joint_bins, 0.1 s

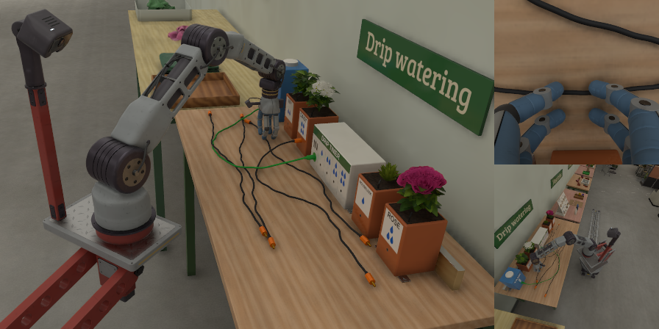R joints 6 48 71 0 61 -52, 991 -73 15, -1 1 -100, 70 71 0, 28, tips 18 -22 146, 18 22 147, -18 22 147, -18 -22 147. Torso joints 329. Base. Camera -491 -859 777, 76 45 -47, 52 -85 4

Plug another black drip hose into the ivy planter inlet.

128 128 128 128 128 128 57 128 128 128 128 128 128 128 128 128 128 128 128 128 128 128 128
